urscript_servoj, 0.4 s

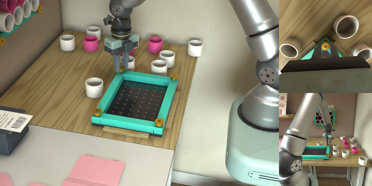R joints 29 33 16 104 -12 45 -150, 530 -146 53, 0 0 -100, -59 -81 0, 25. Torso joints 477. Camera 204 1015 747, 18 -81 -55, -97 -23 3
servoj([0.5055, 0.5793, 0.2787, 1.8103, -0.2137, 0.7850, -2.6258])
rq_move(197)
set_torso([0.477])

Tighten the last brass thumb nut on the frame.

servoj([0.3776, 0.5671, 0.1110, 1.8114, -0.0810, 0.7700, -2.0120])
rq_move(211)
